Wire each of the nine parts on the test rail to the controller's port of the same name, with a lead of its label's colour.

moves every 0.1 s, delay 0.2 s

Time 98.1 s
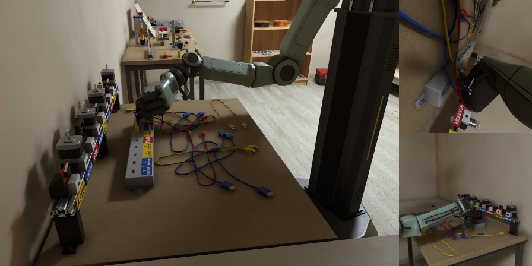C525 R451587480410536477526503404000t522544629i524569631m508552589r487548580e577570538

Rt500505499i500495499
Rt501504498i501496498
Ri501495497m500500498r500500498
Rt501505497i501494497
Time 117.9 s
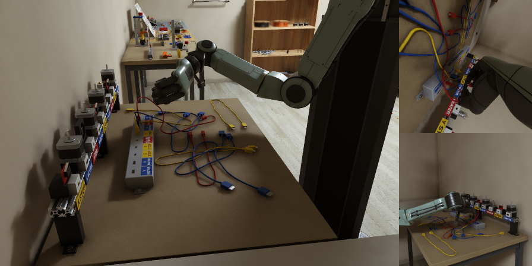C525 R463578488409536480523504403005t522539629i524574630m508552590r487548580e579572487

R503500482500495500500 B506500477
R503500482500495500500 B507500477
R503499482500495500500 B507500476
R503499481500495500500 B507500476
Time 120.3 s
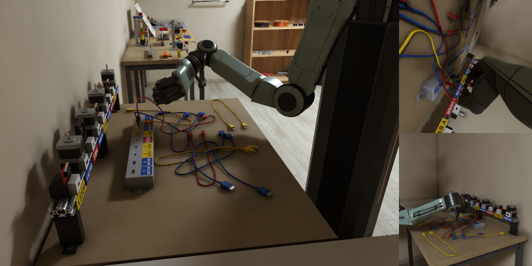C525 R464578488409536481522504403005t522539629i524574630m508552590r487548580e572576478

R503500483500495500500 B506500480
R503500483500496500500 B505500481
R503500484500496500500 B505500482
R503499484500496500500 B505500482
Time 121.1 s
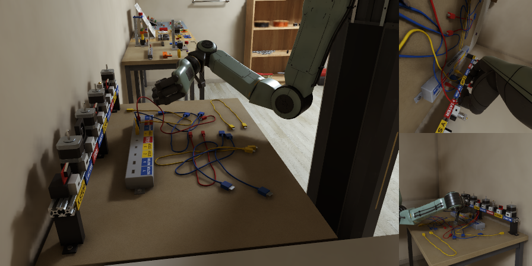C525 R463579486409537479524504403005t522539629i524574630m508552590r487548580e570576475

R502499487500497500500 B504500487
R502500488499497500500 B504500487
R502500489499497500500 B504500488
R501500490500497500500 B503500489
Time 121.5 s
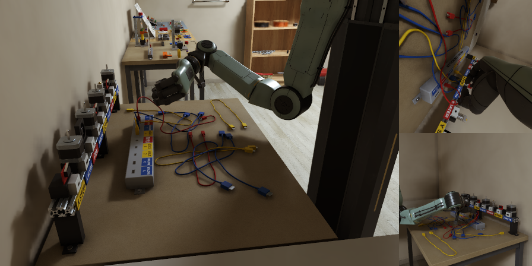C525 R464578485409537479524504403005t522539629i524574630m508552590r487548580e569577474

R501500490 B502500490
R502500491500498500500 B502500491
R501500492500497500500 B503500493
R500500492 B502500494
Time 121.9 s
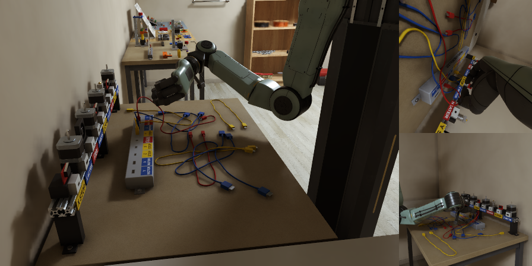C525 R463578485409537479524504403005t522539629i524574630m508552590r487548580e569577474

R500500493500498500500 B502500494
R501500494 B501500495
R501500495 B501500496
R501500496500499500500
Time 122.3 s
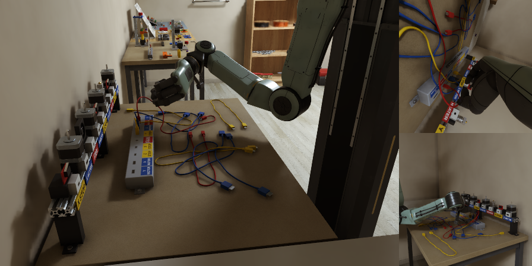C525 R463578484410537477526504403005t522539629i524574630m508552590r487548580e568577473

R500500497 B501500499
R499500497500499500500
hold
R500500498
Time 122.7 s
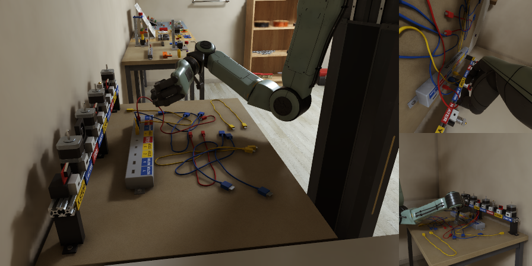C525 R463578483410537477526504403005t522539629i524574630m508552590r487548580e568577473

hold
hold
hold
R500499500
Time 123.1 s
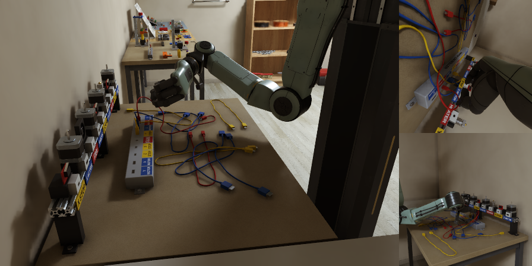C525 R463579482410537477526504404005t522539629i524574630m508552590r487548580e568577473

R500496500e500496500
R500491500e500491500
R500486500e500485500
R500482500e500481500
R500477500e500479500
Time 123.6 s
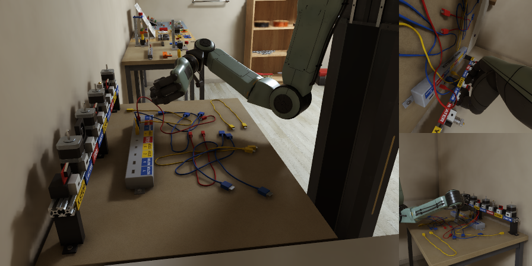C525 R463576482410536477526504404005t522539629i524574630m508552590r487548580e568575473

R500473500e499479501
R500476500e499479501
R500480500e500479500
R500480500e500479500
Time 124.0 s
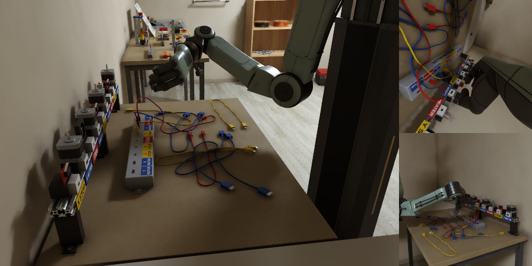C525 R463565482410537477526504404005t522539629i524574630m508552590r487548580e568566473

R500479500e500480500
R500479500e500480500
R500481500e501480500
R500481500e500480500
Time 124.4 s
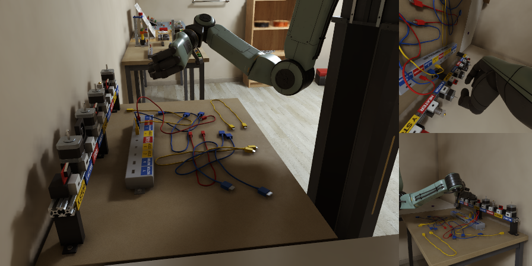C525 R463556482410537477526504404005t522539629i524574630m508552590r487548580e568557473

R500480500e500480500
R500479500e500480500
R500479499e500480500
R500480499e500480500
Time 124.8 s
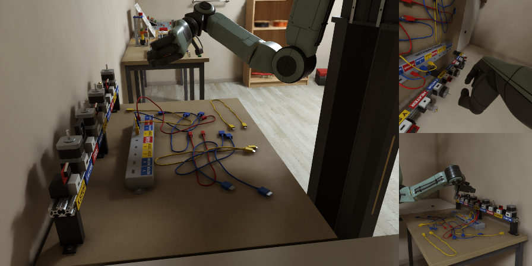C525 R463547482410537477526504404005t522539629i524574630m508552590r487548580e568548473

R500482500e501480499
R501481500e500480500
R501480500e500480500
R500479500e500480500
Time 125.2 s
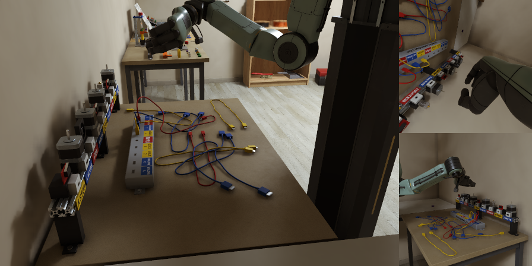C525 R463538482410537477526504404005t522539629i524574630m508552590r487548580e568539473

R500482500e500480500
R500487500e501480499
R500492500e501486499
hold
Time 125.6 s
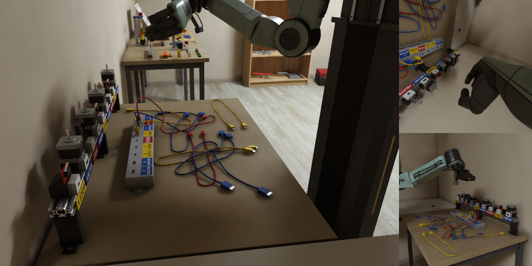C525 R463530482410537477527504404005t522539629i524574630m508552590r487548580e568530473

hold
hold
hold
hold
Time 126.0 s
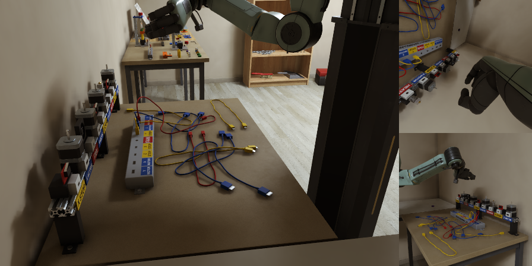C525 R463529482410537477526504404005t522539629i524574630m508552590r487548580e568527472

R501505502503499498500t500497500i499503500
R501513504506498495500t500496500i499504500
R501522506510497492500
R502529508514497489500
R504536511518496485500
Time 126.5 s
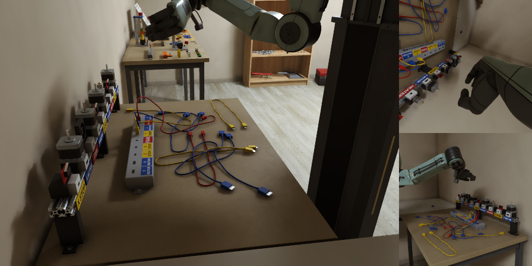C525 R463532483412541477528507404009t522536628i523576630m508552590r487548580e567527473

R505541512521495482500
R505543512522495481500
R504544512522495481500
R505543512521494481500
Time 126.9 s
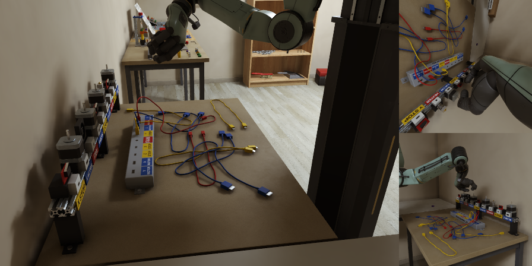C525 R465548488424563485538525411011t522535628i523578631m508552590r487548580e562526475

R505542513521493481500
R506541512521493480500
R507539511520494480500
R508536510519494479500
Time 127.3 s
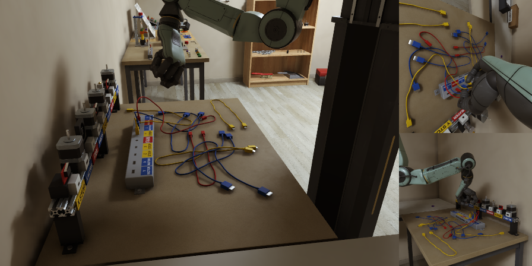C525 R468569494445583503555539426011t522535629i523578631m508552590r487548580e555524475

R508532509518493478500
R510527508514493479500
R511523507511493480500
R513520505508492481500
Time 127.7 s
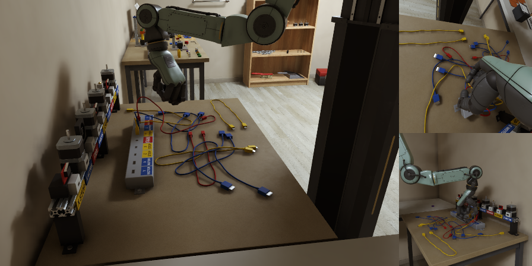C525 R473586500471593524574537445011t522535629i523578631m508552590r487548580e545521474

R514516504504492481500
R516513503502493482500
R515509502500493485500
R513507502499495487500
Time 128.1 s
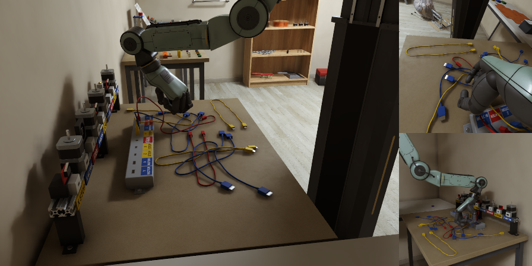C525 R479595503496594534589519458011t522535629i523578631m508552590r487548580e533516474

R508503501499497492500
R504501500
R502501500500500499500
R501500500500500499500
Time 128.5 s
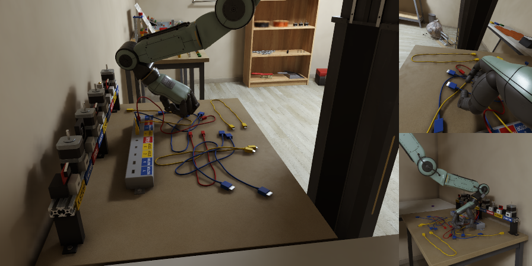C525 R485598504511593534594501466011t522535629i523578631m508552590r487548580e525512474

hold
hold
hold
R497499490
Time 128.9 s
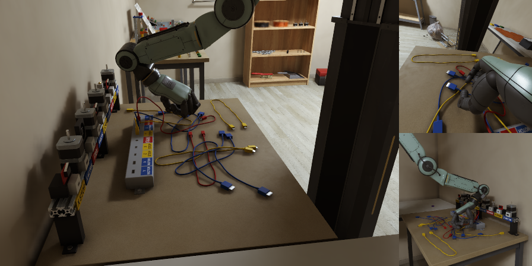C525 R486598504512593534594500466011t522535629i523578631m508552590r487548580e525512475

R493498481
R491497478
R492497478
R492498478
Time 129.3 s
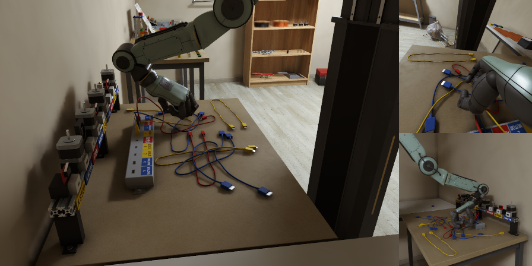C525 R484598499512593534594500466011t522535629i523578631m508552590r487548580e524511473

R493498481
R496499488
hold
hold
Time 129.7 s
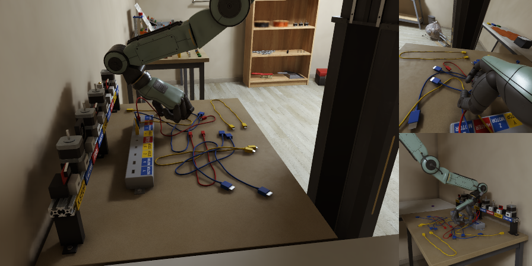C525 R481597490512593534594500466011t522535629i523578631m508552590r487548580e521509469

R500499500
hold
hold
hold
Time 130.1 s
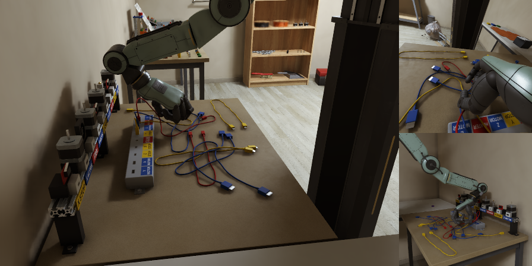C525 R481597489512593534594500466011t522535629i523578631m508552590r487548580e521509469

R502502508499501500500
R505503517
R507503520498501501500
R507504519498501501500
R507504518499502501500
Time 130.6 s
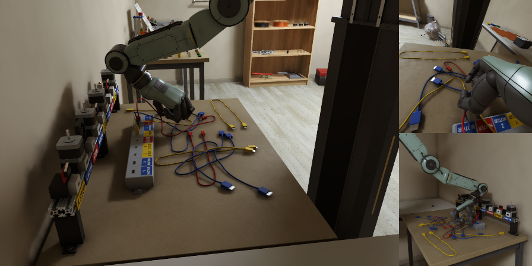C525 R482598493512594533594500465011t522535629i523578631m508552590r487548580e521510471

R507503518499502501500
R507504519
R506504519499501500500
R506503519498502500500
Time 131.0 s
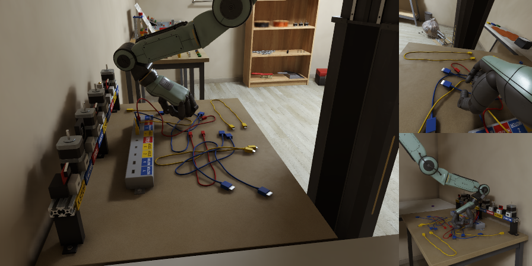C525 R485599501512595530593500463011t522535629i523578631m508552590r487548580e524511475

R506504518
R505509512
R503512506500500501500t500502500i500498500
R501509502t500505500i501495500
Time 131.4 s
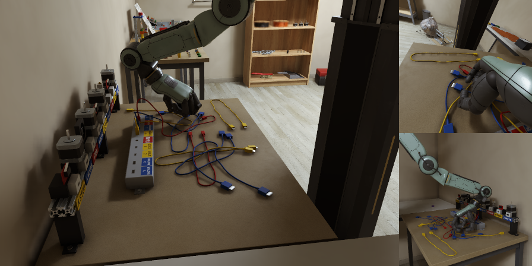C525 R488601509512595527592499461011t522535629i523578631m508552590r487548580e524510480

R500505500
Ri501495500
Rt500497500i500498500
Rt501505497i501492496m500500498r500500499
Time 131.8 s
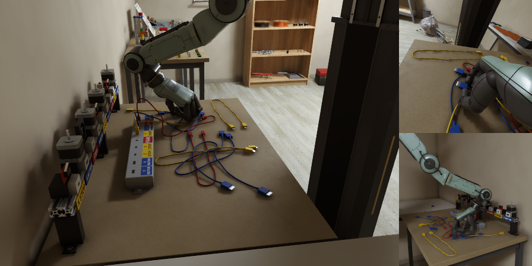C525 R488605511511595527592500461006t522539629i524574631m508552590r487548580e522509481

Rt502515492i503484491m500499496r500500496
Rt503522489i504480488
Ri504479488m500500496r500500496
Rt503522489m500500496r500500497
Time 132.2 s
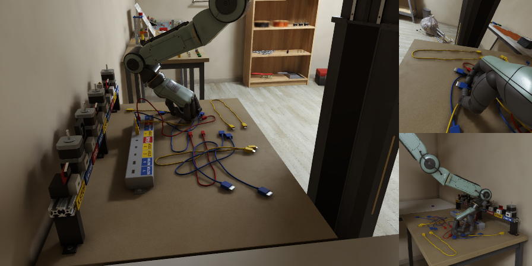C525 R488605511511596527592500461004t523539628i525571630m508552588r487548578e522509481

R500500500i504478487m500500496r500500497
Rt503523488m500500496r500501497
hold
R500500500m500500496r500501497
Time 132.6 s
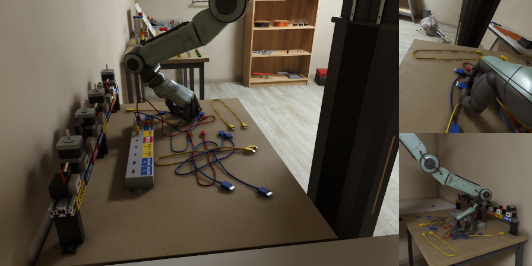C525 R488605511511596527592500461003t523539628i524571631m508552583r487548573e522509481

R498496500500501501500
R496490500499503502500i505477486m500501497r500501497
R492485500498505506500
R487483499496508510500
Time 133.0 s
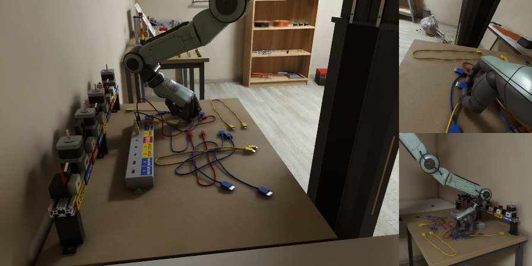C525 R488604511511596527592501460003t522540629i525571631m508552578r487550570e523509481

R484484497493511514500i505477485m500501499r500502499
R481485496490514518500
R482487495488514520500
R485489494486513520500
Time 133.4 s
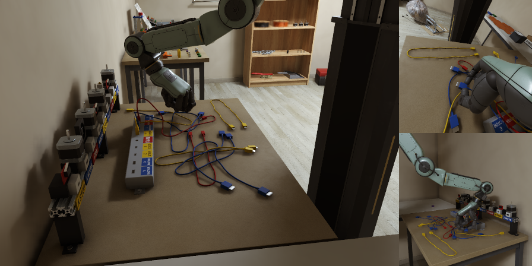C525 R482598510500598520586511449003t522540629i524571632m508553576r487551568e530513481

R487492492484513519500
R488493491484512519500
R490494491483512519500
R491494491483512519500
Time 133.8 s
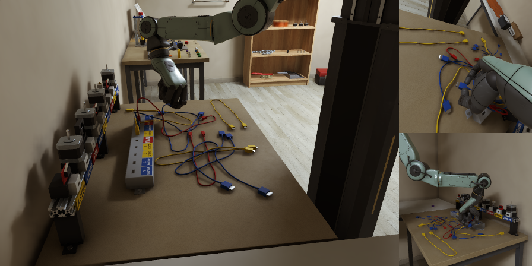C525 R474593506474596503568520430004t522540629i524571632m508554576r487552567e540518484

R491495491483513519500
R491495490484512519500
R492496490486511517500
R493497492488509514500
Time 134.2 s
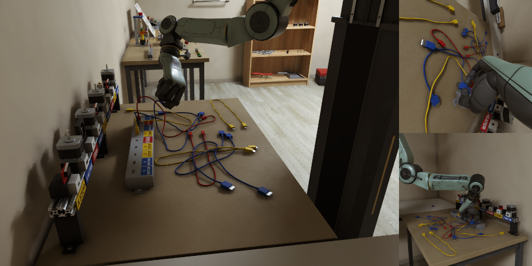C525 R468589501447584488548517414004t522540629i524571632m508554576r487552567e550521484

R495498494491507510500
R497499496494505507500
R499500498497502504500
hold
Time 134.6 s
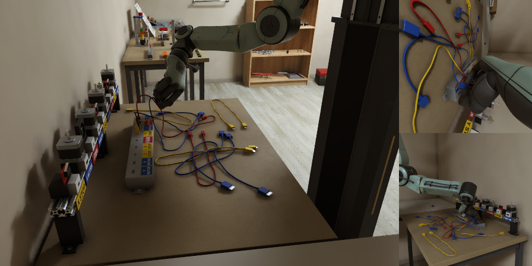C525 R464587498429569482532509406004t522540629i524571632m508554576r487552567e557524482

hold
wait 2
R500499500
Re501506499
Re502510499
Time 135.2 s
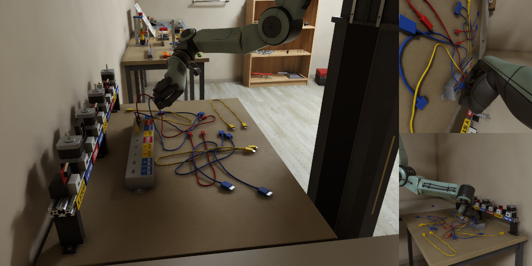C525 R464587497427566482530507405004t522540629i524571632m508554576r487552567e557524482

Re502512498
Re502513498
Re502515498
Re502516499
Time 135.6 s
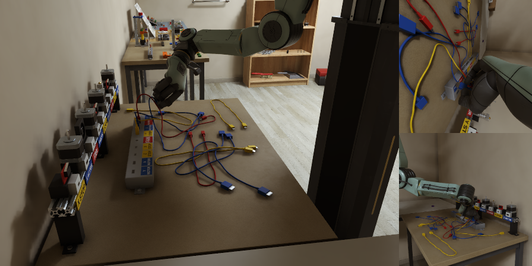C525 R464586497427566482530507405004t522540629i524571632m508554576r487552567e558527481

Re501518499
R500499500e501520499
Re501521499
Re500521500
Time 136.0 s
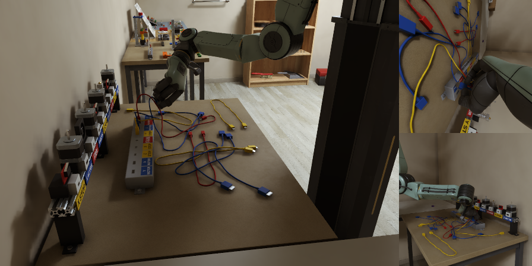C525 R464586497427566482530507405004t522540629i524571632m508554576r487552567e559535481

Re500521500
Re499520501
Re499519501
Re499519501
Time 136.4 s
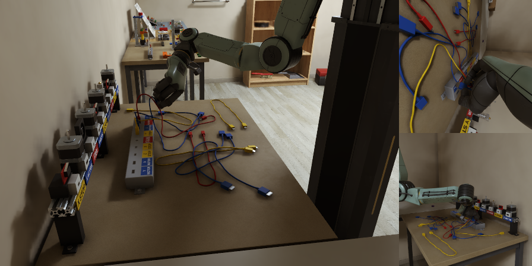C525 R464586497427566482530508405004t522540629i524571632m508554576r487552567e559544480

Re498519501
Re498519502
Re498519502
Re497518502
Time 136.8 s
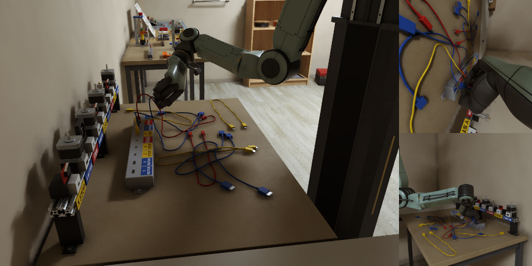C525 R464586497427566482530507405004t522540629i524571632m508554576r487552567e559553481

Re498515502
R500501500e498512502
Re498509501
Re499507501
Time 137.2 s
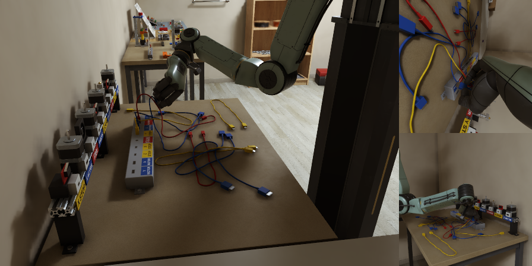C525 R464586497427566482530508405004t522540629i524571632m508554576r487552567e558560482

hold
hold
hold
hold
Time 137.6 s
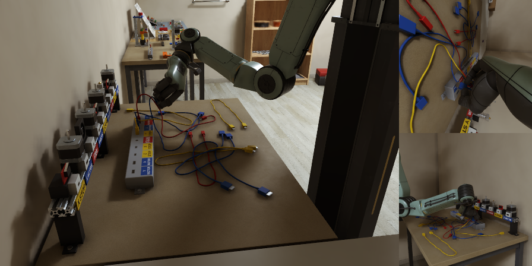C525 R464586497427566482530507405004t522540629i524571632m508554576r487552567e557563482

R497500498498501503500
R494498496495503506500
R491496493493504510500
R487494491491505514500
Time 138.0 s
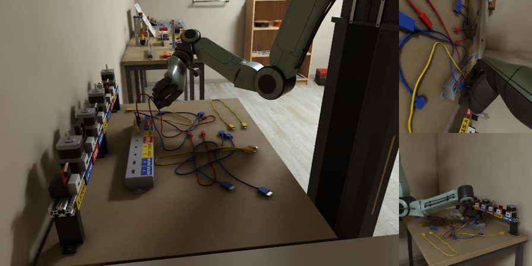C525 R463586497425563481529506404004t522540629i524571632m508554576r487552567e558563482

R482495490489506517500
R479498489489506517500
R481505491492505512500
R485511495496503506500
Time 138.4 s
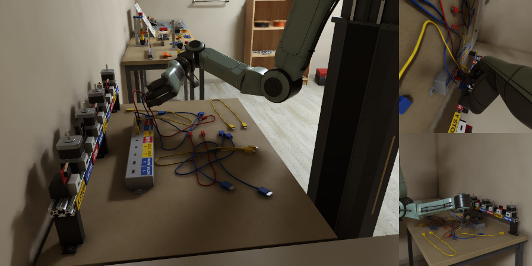C525 R456583492412543480521497402004t522540629i524571632m508554576r487552567e562565479

R491511497498501503500
R495507499
R498503500
hold
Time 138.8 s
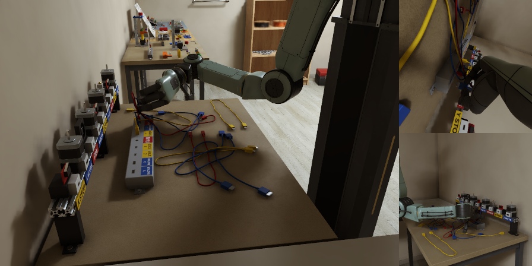C525 R450586490408534481518492402004t522540629i524571632m508554576r487552567e562565478

R500500500
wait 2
R501504500500501500500
R502507501
R502506501
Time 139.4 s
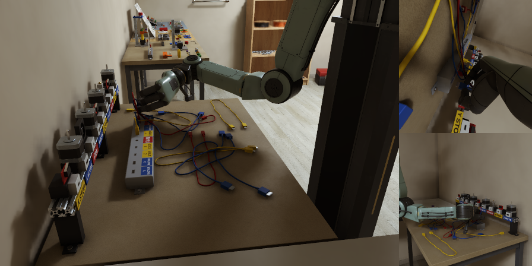C525 R450587490408534481518492402004t522540629i524571632m508554576r487552567e562565478

R501505500501500500500
R500504500
R500503499
R500502499
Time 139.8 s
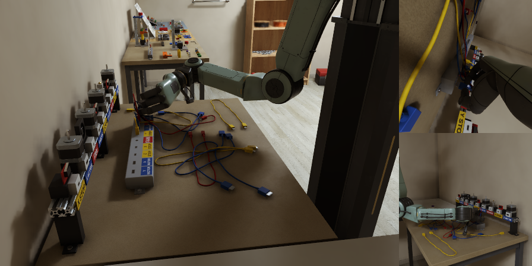C525 R450589491408534482517493402004t522540629i524571632m508554576r487552567e562565477

R499502499
hold
R499502499
hold
